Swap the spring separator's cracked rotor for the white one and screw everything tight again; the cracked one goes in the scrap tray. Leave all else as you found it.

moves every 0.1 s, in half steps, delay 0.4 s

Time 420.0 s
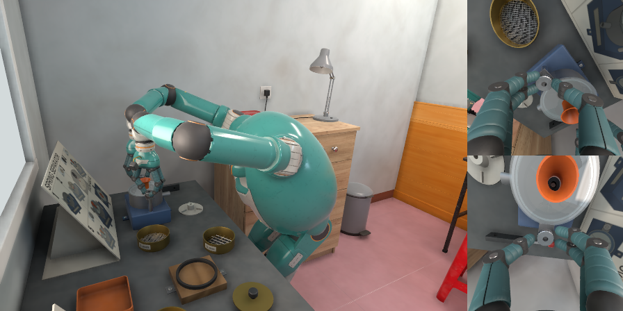C518 R414605508500600500415500447031t500475645i512524646m488523646e428540581 L430606474500600500402500521016t500517644i512484646m488483646e476545415

R499500498500614500500 L502498499500386500500t500481491m500515494
R500498500500614500500 L502498499500386500500
R498500501500612500500e508480493 L502498499500388500500
R500500500500604500500 L502498499500394500500
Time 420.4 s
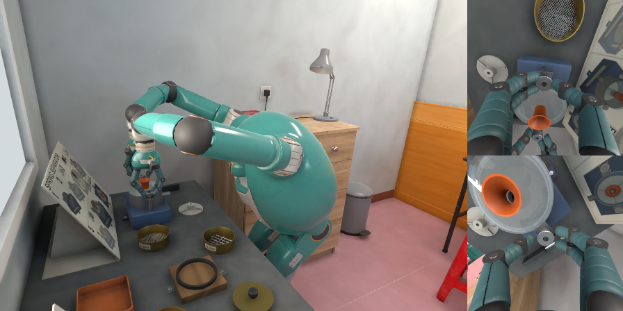C518 R414605508500600500404500527031t500475645i512524646m488523646e429537580 L430606474500600500419500442017t500518644i512484646m488483646e477542415

R499500498500568500500 L502498499500432500500
R500500500
L500498500500496500500
hold
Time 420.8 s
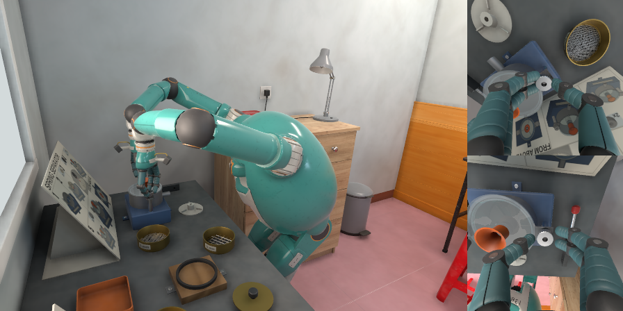C518 R414605508500600500455500589031t500475645i512524646m488523646e431533579 L431606474500600500488500401017t500518644i512484646m488483646e478538417

hold
Rt500503500i500497500m500497500 Lt500485494i500511496m500512496
Rt500504500m500496500 Lt500495498i500504499m500504499
Rt500504500i500497500m500496500 Lt500501500i500499500m500499500
R500500500501494502500t500504500i500497500m500496500 L500500500500508500500t500502500i500498500m500498500
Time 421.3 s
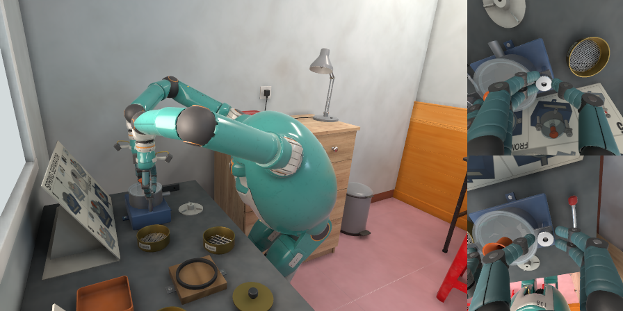C518 R414605508500600500473500596031t500475645i512524646m488523646e431531578 L431606474500600500508500400017t500517644i512484646m488483646e478536417

R502500499501454502500t500499500i500497500m500496500 L500500500500546500500t500503500i500497500m500497500
R502500499500412500500t500499500i500497501e495512504 L500500500500588500500t500503500i500497500m500497500e497510497
R501500502499392498500t500501500i500500501m500501500 L498500501500608500500
R500500500500388500500t500516495i500491497m500490497 L498500501500612500500t500501500
R501500502500388500500t500529486i500480491m500479491e494516506 L498502501500612500500t500501500i500498500m500498500
